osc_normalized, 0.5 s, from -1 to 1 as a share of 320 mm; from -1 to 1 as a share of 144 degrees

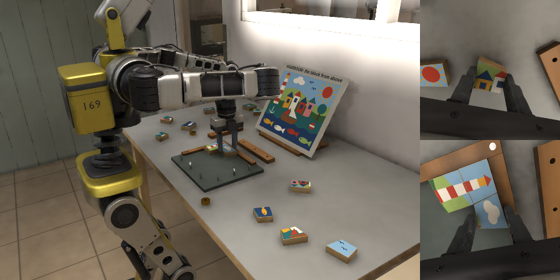R 381 -31 43, 0 0 -100, 100 -8 0, 46. L 578 251 40, 0 0 -100, -70 -71 0, 42. Base. Camera -198 -1014 601, 42 81 -42, 88 -48 -5

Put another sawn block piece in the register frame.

[-0.017, -0.312, 0.091, 0.000, -0.002, 0.022, -0.18, -0.222, -0.270, 0.096, -0.001, 0.002, 0.093, 0.26, 0.000, 0.000, 0.000]
